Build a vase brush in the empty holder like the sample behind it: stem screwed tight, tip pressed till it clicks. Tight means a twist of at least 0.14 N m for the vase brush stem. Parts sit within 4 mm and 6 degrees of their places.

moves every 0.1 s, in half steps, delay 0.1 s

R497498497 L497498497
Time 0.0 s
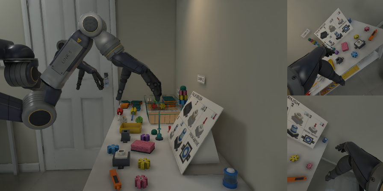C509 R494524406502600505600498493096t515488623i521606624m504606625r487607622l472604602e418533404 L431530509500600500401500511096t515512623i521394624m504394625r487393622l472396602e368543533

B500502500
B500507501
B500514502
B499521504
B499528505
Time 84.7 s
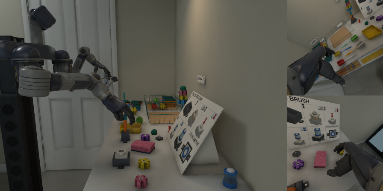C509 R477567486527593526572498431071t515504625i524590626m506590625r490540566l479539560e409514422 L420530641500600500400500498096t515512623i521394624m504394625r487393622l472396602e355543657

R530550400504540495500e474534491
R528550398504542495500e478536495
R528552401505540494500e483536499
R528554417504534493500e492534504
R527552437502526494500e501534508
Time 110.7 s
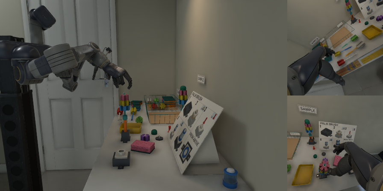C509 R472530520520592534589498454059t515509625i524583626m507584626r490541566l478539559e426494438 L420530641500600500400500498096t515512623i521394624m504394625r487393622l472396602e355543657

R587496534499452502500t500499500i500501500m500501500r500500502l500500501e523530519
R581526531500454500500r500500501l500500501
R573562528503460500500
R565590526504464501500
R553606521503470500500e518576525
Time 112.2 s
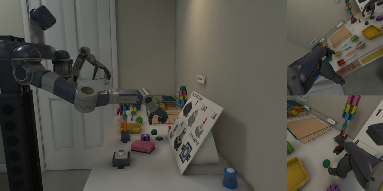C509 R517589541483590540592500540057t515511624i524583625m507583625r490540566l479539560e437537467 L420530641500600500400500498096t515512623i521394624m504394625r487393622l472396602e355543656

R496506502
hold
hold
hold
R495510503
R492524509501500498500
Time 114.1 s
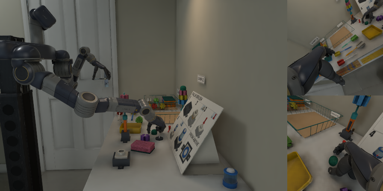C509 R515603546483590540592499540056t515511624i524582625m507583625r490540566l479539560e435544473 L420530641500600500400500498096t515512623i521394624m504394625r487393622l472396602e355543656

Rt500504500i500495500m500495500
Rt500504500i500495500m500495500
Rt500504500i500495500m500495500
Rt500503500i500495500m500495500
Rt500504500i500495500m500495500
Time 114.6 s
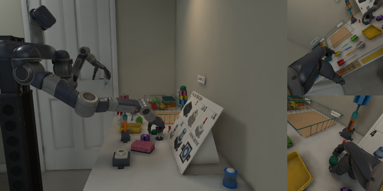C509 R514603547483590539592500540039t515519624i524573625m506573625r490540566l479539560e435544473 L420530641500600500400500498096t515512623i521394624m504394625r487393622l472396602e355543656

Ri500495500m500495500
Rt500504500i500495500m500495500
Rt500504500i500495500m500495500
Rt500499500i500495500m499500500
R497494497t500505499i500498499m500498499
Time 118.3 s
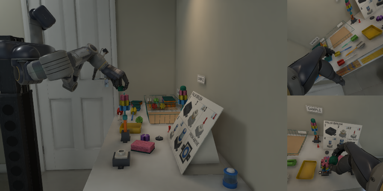C509 R470532521516590540593500463028t516523624i524566625m506567625r490542556l478542551e423500433 L420530641500600500400500498096t515512623i521394624m504394625r487393622l472396602e355543657

R513506534
R506508524
R502510510
R500512500500500500500e502500504
R498510499
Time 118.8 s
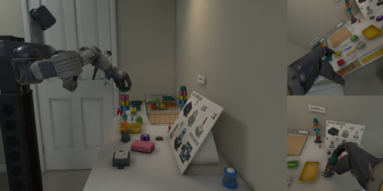C509 R473535528516591538593500463028t516523624i524566625m506567625r490542556l478542551e429500441 L420530641500600500400500498096t515512623i521394624m504394625r487393622l472396602e355543657

R497510497
R497510497
R498506499
Rt500515497r500501500
hold
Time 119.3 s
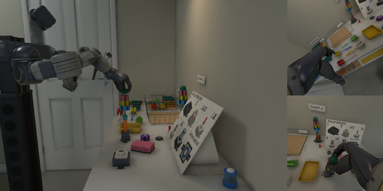C509 R473537528516591539593499463028t516523624i524566625m506567625r490542556l478542551e429501441 L420530641500600500400500498096t515512623i521394624m504394625r487393622l472396602e355543657

hold
R497508497t500521494i499490497m499490496
R497514497t501524493i499488497m499489496
R498518499t501525493i498487497m499488496
R498520499
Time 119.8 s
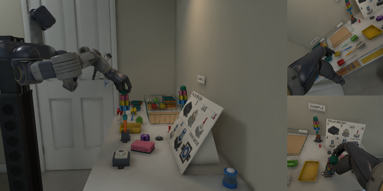C509 R473538528516591539593499463027t516524624i524566625m506566625r490543556l478542551e429501440 L420530641500600500400500498096t515512623i521394624m504394625r487393622l472396602e355543657

R497524497i498487496
R497526497m500488496
hold
hold
hold
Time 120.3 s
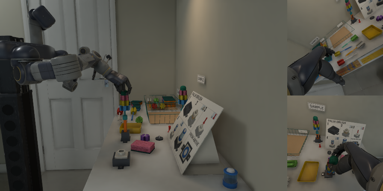C509 R473540528517591539593498463027t517524624i525565625m506566624r490543556l478542551e429503440 L420530641500600500400500498096t515512623i521394624m504394625r487393622l472396602e355543657

hold
R496512499
R496504499
R498500499e500492503
R498496499
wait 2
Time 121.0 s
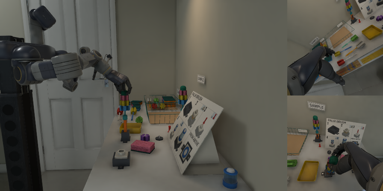C509 R473540528516591538593499463027t516524624i525565625m506566625r490543556l478542551e429501440 L420530641500600500400500498096t515512623i521394624m504394625r487393622l472396602e355543657

Rt503525492
hold
R498498499t501513497i499494498m500494498
R498496499t499500500i500499500m500499500
R497486495t500498500i500501500m500501500
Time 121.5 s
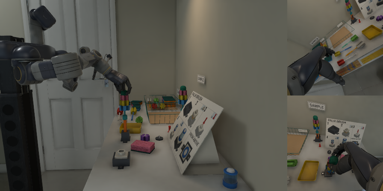C509 R473539528516591538593500463027t515524624i525566625m506566625r490543556l478542551e429501440 L420530641500600500400500498096t515512623i521394624m504394625r487393622l472396602e355543657

R493472486t500498500i500503500m500503500
R485452477t500497500i500504500m500504500
R476428472t500494500i500510500m500509500r500499502l500499501e477466481
R466416472t500488500i499515500m500515500r500500504l501497503e476462482
R455414475t500491500m500512500r500499504l501498506e489486491
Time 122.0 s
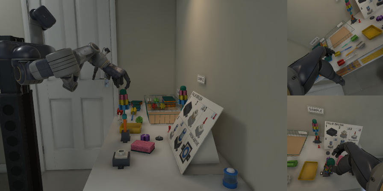C509 R471531524516591539593500463035t515520624i525569626m506570625r490543556l478542551e426497437 L420530641500600500400500498096t515512623i521394624m504394625r487393622l472396602e355543657

R456428481t500495500r500498507l501499504e502502501
R469450487l500500502e505502504
R482472493r500499504l500500502e503498505
Rr500500502
R496498499
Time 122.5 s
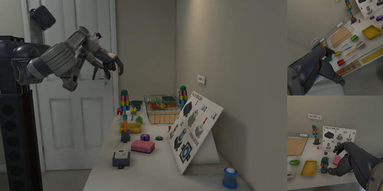C509 R461512519516591539593499463058t515510624i524583625m506583626r490540564l478540556e425494437 L420530641500600500400500498096t515512623i521394624m504394625r487393622l472396602e355543657

Rr500500501l500500502
hold
hold
Rl501500501
hold
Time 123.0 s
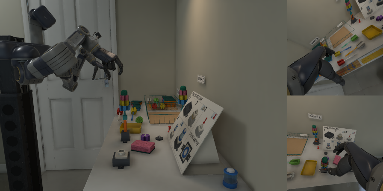C509 R461512519516591538593500463058t515510624i524583625m506583626r490540566l478540559e425494437 L420530641500600500400500498096t515512623i521394624m504394625r487393622l472396602e355543657

Rl501499501
hold
hold
hold
hold
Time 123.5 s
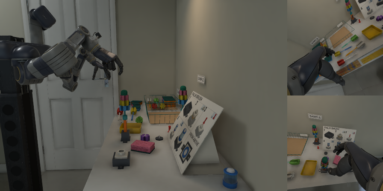C509 R461512519516591538593500463058t515510625i524583625m506583626r490540566l479540559e425494437 L420530641500600500400500498096t515512623i521394624m504394625r487393622l472396602e355543657

done
